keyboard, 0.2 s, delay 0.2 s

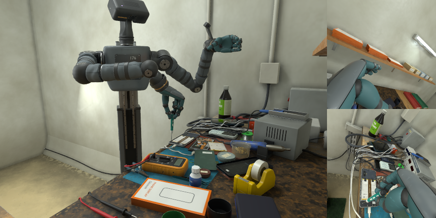R 34 214 841, 0 100 7, 87 -3 49, 2, tips 15 37 124, 24 56 126, 6 53 125, -10 42 59, -22 41 53. L 249 -70 923, -39 24 -89, -87 23 44, 96, tips 15 12 123, 21 -106 124, 4 -106 125, -13 -107 122, -28 -104 102. Camera 342, 0 22 98, 100 1 0

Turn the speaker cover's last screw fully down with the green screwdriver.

R> a1 f2 x2
